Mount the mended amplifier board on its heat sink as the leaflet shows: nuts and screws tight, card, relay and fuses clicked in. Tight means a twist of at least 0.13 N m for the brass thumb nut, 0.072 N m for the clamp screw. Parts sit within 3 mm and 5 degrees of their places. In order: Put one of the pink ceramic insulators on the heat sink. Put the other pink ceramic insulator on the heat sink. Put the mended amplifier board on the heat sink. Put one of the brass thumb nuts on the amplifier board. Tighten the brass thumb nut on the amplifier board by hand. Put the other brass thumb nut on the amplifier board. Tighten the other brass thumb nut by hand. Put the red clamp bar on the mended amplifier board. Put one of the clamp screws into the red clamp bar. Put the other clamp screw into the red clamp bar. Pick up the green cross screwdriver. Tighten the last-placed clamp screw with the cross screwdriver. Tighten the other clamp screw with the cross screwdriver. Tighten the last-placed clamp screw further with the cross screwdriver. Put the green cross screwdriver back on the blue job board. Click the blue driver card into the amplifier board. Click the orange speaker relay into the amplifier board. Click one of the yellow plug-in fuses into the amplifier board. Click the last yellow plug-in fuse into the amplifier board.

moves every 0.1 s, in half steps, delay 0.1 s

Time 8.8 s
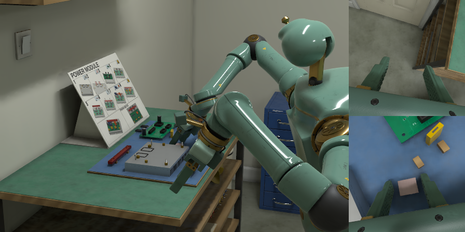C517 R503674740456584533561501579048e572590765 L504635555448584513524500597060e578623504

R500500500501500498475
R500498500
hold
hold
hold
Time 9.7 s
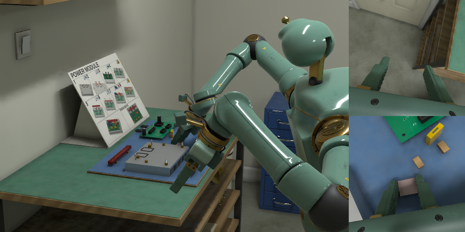C517 R503670740456584533560500580031e573588765 L503635555448584513524500597060e578623504

R492434487500486500500
R479444470500466500500
R467462453500446500500
R460478444499436502500
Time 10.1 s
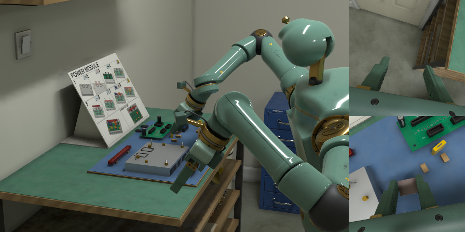C517 R500660735451584524545501589031e577585765 L504635555448584513524500597060e578623504

R460488442499434502500
R462492439499432502500
R462494437499430502500
R463492439497432501500
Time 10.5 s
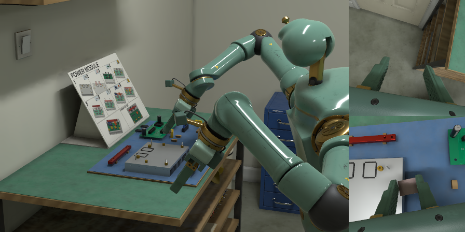C517 R491657723445584498498501600031e575586764 L504635555448584512524500597060e578623504

R463492439497432501500
R465494440497432501500
R467494440499432502500
R469494441499432502500
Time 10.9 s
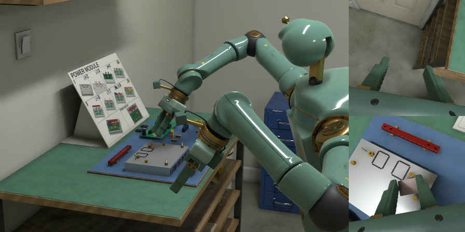C517 R484656710453583472450501587031e567588761 L504635555448584512524500597060e578623504

R469494441497432501500
R471494442497430501500
R472498444499434502500
R478518453499446502500
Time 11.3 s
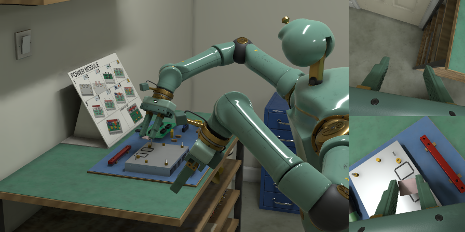C517 R476655696475583450412501547031e554594754 L503635555448584512524500597060e578623504

R484538465497460501500
R493544483499478502500
R497538495500492500500e487530496
R502522501e494518500
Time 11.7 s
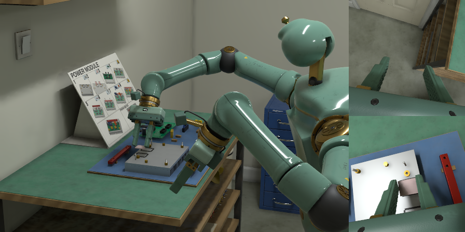C517 R474662691484583446404501530031e547601749 L503635555448584512524500597060e578623504

R502510501500500500500
R502500501
hold
hold
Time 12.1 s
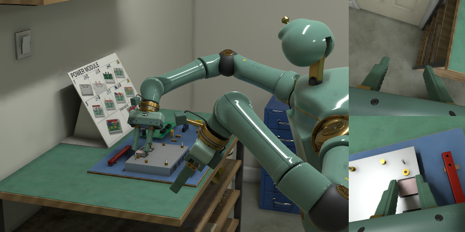C517 R474664691485583446404501529031e547601749 L503635555448584513524500597060e578623504

R503502499
R503506499502500501500
R503510499
R503510499
hold
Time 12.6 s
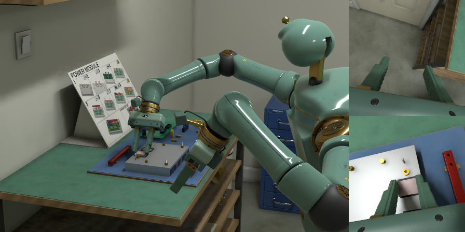C517 R474666691484583446404501529031e547602749 L504635555448584513524500597060e578623504

hold
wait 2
R502500501500500500510
R502500501500500500506
hold
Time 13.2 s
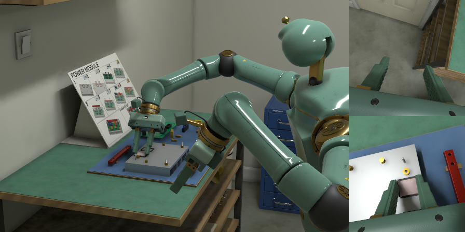C517 R475666691484583446404501529041e547602749 L504635555448584513524500597060e578623504

hold
R502490501
R501474503
R513462517500504500500
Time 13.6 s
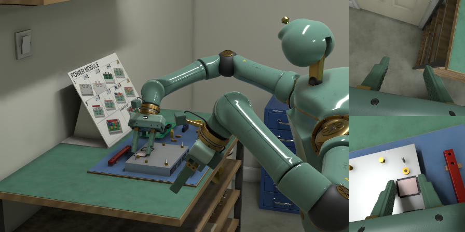C517 R474664691484583446404501529037e547601749 L503635555448584513524500597060e578623504

R529462539500510500500
R547472562500516500511
R557486576501520498500
R562496584501522498500
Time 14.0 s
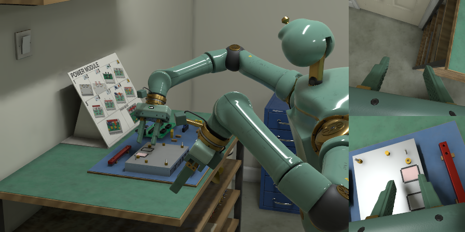C517 R481658701479583448407501538048e559597760 L503635555448584513524500597060e578623504

R564500587500522500500e593518563
R564500587500522500500e595530557
R564500587501520498500e595538549
R565500589501522498500
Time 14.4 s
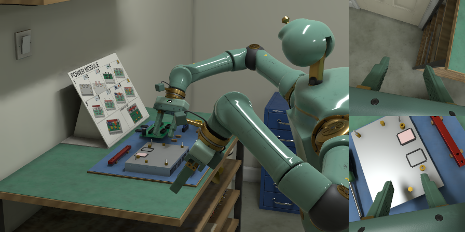C517 R494658719471583452415500552048e580603772 L504635555448584513524500597060e578623504

R565502589501522498500
R566502587501522498500
R564500587501522498500
R566502587501522498500
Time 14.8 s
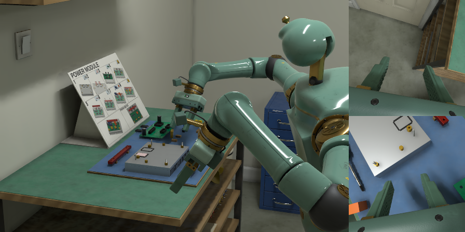C517 R508658737464583457424501565048e601618777 L504635555448584513524500597060e578623504

R566502587501522498500
R565502589501522498500
R565500589501522498500
R567500590501522496500
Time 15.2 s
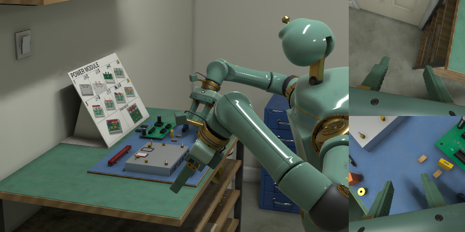C517 R521658755457582463436501576048e616635775 L504635555448584513524500597060e578623504

R566500587501522496500
R566502587501522498500
R566502587503522499500
R558514579503520499500
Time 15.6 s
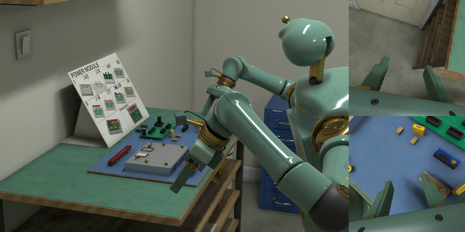C517 R535659774452582470449501586048e626641771 L504635555448584513524500597060e578623504

R545532561501516498500
R529542539501510498500
R514542520
R504530506
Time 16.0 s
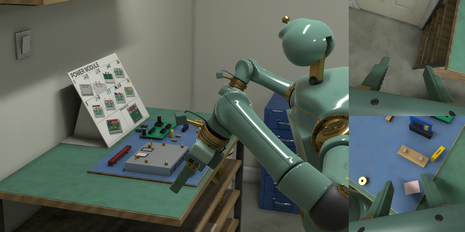C517 R543666785450583475457501590048e631644768 L504635555448584513524500597060e578623504

R502516501
hold
hold
R500498500500502500500
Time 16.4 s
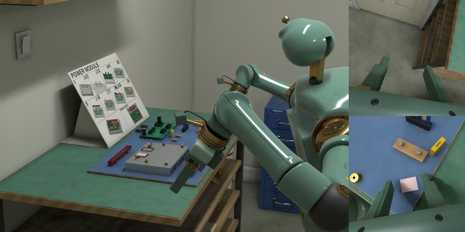C517 R543668785450583475457501590048e632644768 L504635555448584513524500597060e578623504

hold
hold
R498508499
R494518498
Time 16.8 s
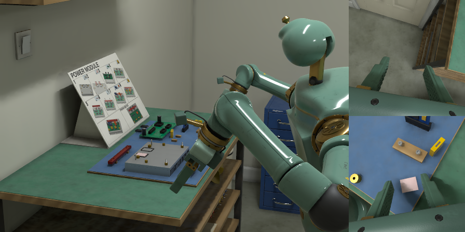C517 R542670785450583476458501591048e632645767 L504635555448584513524500597060e578623504

R496524499
R498522499
R500514500
hold
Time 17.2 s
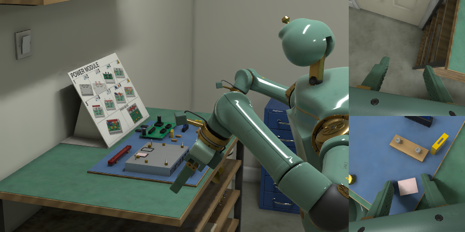C517 R542673785450583476458501591048e632646767 L504635555448584513524500597060e578623504

hold
R501498498500500500475
hold
hold
hold
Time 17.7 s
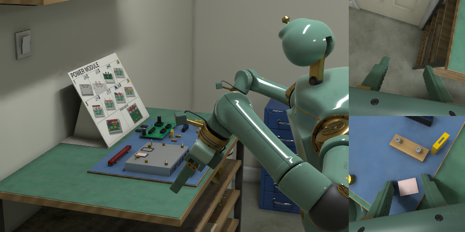C517 R542673785450583476458501591048e632646767 L504635555448584513524500597060e578623504

hold
hold
hold
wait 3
R500484500
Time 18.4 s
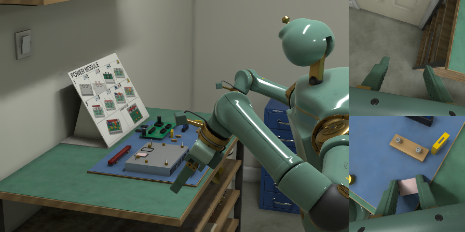C517 R542673785450583476458501591031e632646767 L504635555448584513524500597060e578623504

R499466497502498501500
R489452484500494500500
R475448468500490500500
R457458445500484500500
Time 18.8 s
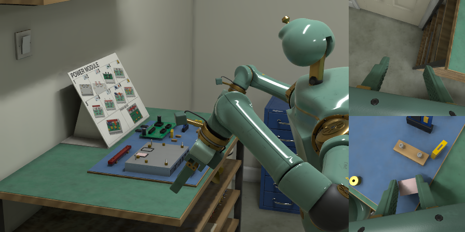C517 R540666782451583475456501590031e629642769 L504635555448584513524500597060e578623504

R444476428500480500500
R436488420500476500500
R436492420499476502500
R436492420499476502500
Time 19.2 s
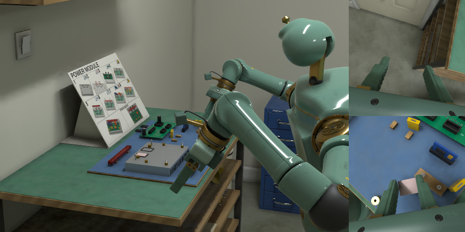C517 R528661768456584468442501582031e619637774 L504635555448584512524500597060e578623504

R435492417499476502500
R435494417499476502500
R435494417497476501500
R435492417497474501500
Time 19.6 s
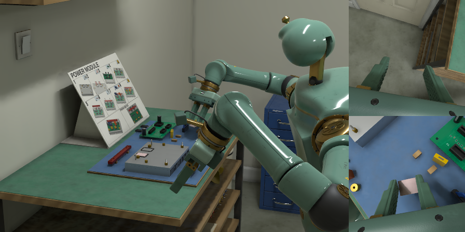C517 R514660750462584460429501570031e604623777 L504635555448584512524500597060e578623504

R436492420499476502500e413400494
R436492420499476502500e409416482
R434492419499476504500e406432471
R435492417499476504500
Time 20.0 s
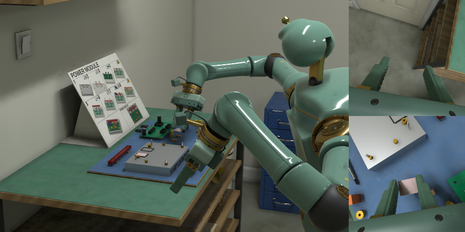C517 R501659733471584454417502556031e585604774 L503635555448584512524500597060e578623504

R435492417499476502500
R435494417499476502500
R436496420499476502500
R445502426499478502500
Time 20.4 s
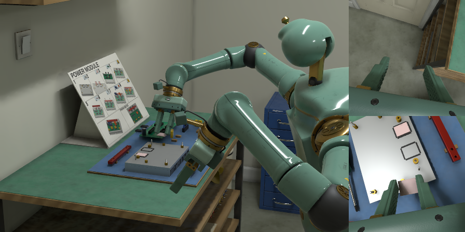C517 R487658716479584449409502540031e564596762 L503635555448584512524500597060e578623504

R451512437497482501500
R469524460499488502500
R487530483
R496518499
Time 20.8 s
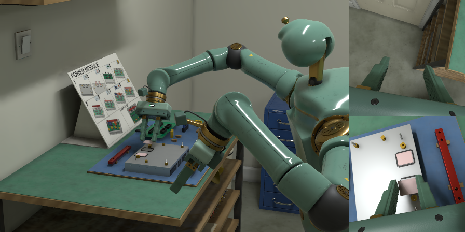C517 R479663704485584447404501529031e553598755 L503635555448584513524500597060e578623504

R500506500
hold
hold
R501504503
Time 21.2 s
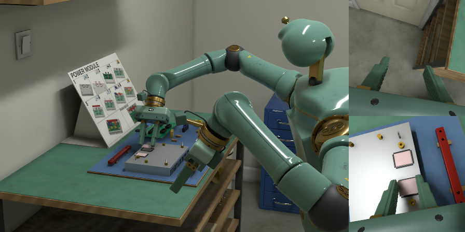C517 R478664704485583447404501530031e553598755 L504635555448584513524500597060e578623504

R501510503
R502512501498500499500
R502510501
hold
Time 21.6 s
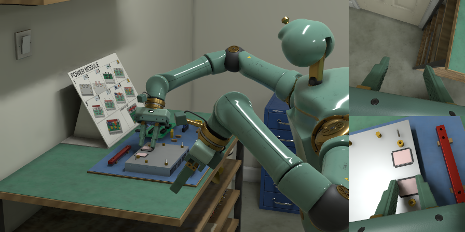C517 R478666705485583446404502530031e553599755 L503635555448584513524500597060e578623504

hold
hold
R503500499500500500510
R503500499500500500506
R500500500
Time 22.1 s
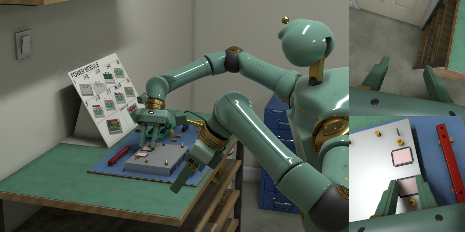C517 R479666705485583446404502530041e553600755 L504635555448584513524500597060e578623504

hold
R500492500
R501476503
R501464515500510500500
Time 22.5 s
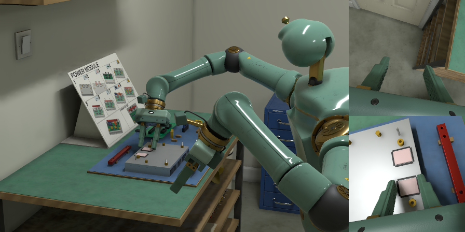C517 R479664705485583446404502530037e553599755 L503635555448584513524500597060e578623504

R501460540500524500500
R502468568499536502505e547494537
R505482590499548502500
R505494603499554502500
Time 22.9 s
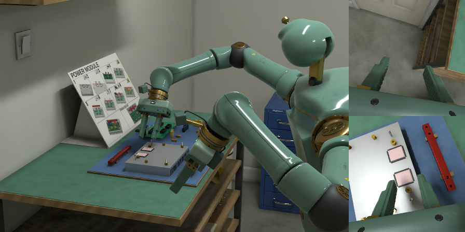C517 R479658715474583451412501548042e563596762 L503635555448584513524500597060e578623504

R504498607499556502500
R504500609500556500500
R505498609500558500500
R507498610500558500500e549508523
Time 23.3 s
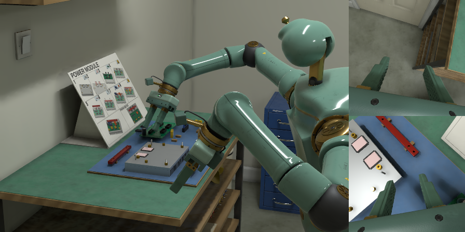C517 R480658738456582465439501580042e575597769 L504635555448584513524500597060e578623504

R508498608501556503500e544508519
R509498611501558503500e537506515
R509496611502558501500e530504510
R509498611500558500500
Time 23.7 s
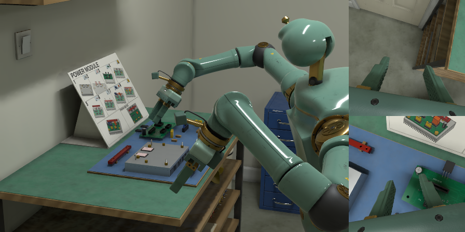C517 R482658764443582489482501598042e584599772 L504635555448584513524500597060e578623504

R510498613500558500500
R511502605502554501500
R511510594502548501500
R507520568502534501500
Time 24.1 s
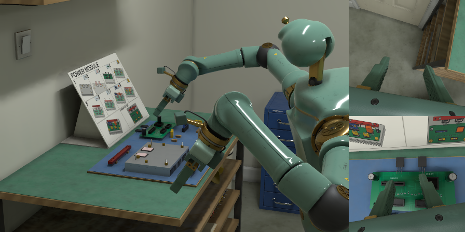C517 R483658783443582509517502598042e585599773 L504635555448584513524500597060e578623504

R504530537502518501500
R502526513
R501512503502502501500
hold
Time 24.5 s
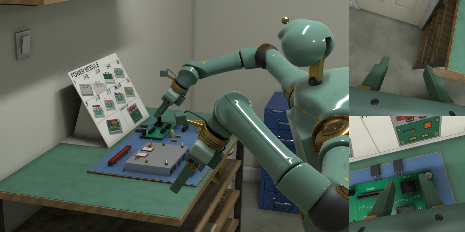C517 R484664791444581516529501596042e584600773 L503635555448584513524500597060e578623504

hold
hold
R501508498
R499518497
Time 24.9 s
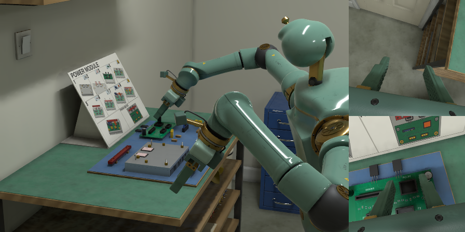C517 R484665790444581516529501596042e584600773 L504635555448584513524500597060e578623504

R499524497501500498500
R501524498
R501520498
R500518500
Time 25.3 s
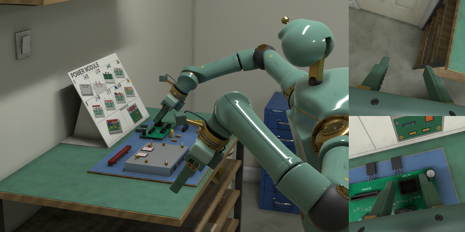C517 R484669790445582517530500596042e582601772 L503635555448584513524500597060e578623504

R500510500
hold
hold
R502498501500500500483
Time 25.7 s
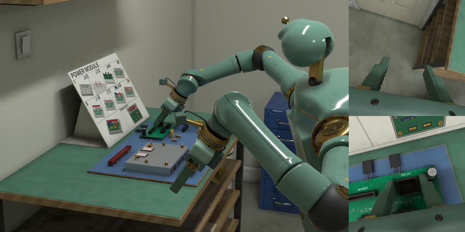C517 R484671790445582517529500596042e582601772 L504635555448584513524500597060e578623504

hold
hold
hold
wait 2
R501482498
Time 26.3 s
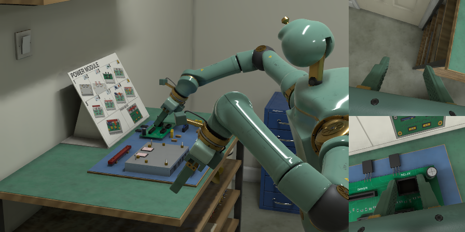C517 R484671790445582517529500596034e582601772 L504635555448584513524500597060e578623504

R501462496
R504446482e518492504
R506440464e520486503
R507452435
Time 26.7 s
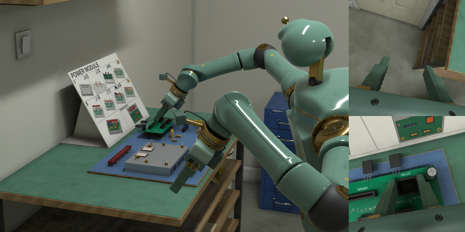C517 R484663787445582517529500596034e585599773 L503635555448584513524500597060e578623504

R508470408
R510482394
R511488392
R512490390 L502498501
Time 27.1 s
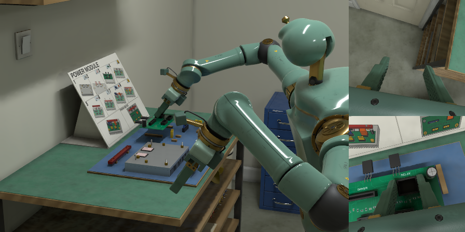C517 R486657765444581518530500595034e585593771 L504635555448584512524500597060e578623504

R511490392
R512490390
R512492390498498499500
R511492392
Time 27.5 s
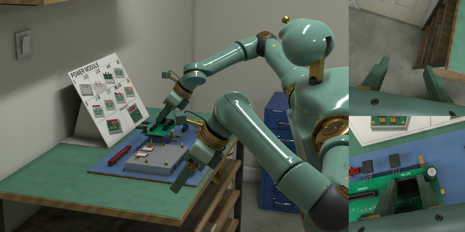C517 R488655745445581518530500595034e578585765 L504635555448584512524500597060e578623504

R511490392
R512490390
R512492390
R510498400496498499500
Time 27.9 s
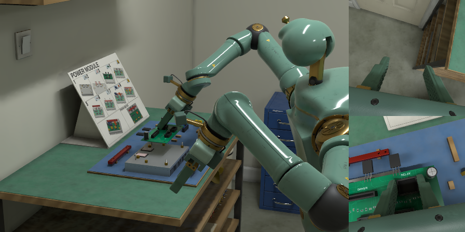C517 R491653720445581518530500596034e568577755 L504635555448584512524500597060e578623504

R508508412e453498463
R506522445498500499500e461518483
R504530476e473526497
R502520494e489516502
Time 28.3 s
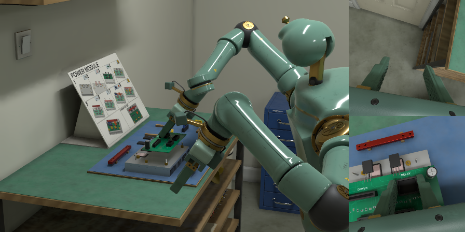C517 R492657707445582517530500596034e559579750 L503635555448584512524500597060e578623504

hold
hold
hold
R499506502
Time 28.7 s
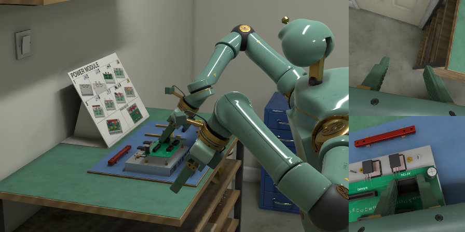C517 R492658707445582516529501596034e559579750 L504635555448584513524500597060e578623504

R499510502502500501500
R501512503
R502510501
R502506501
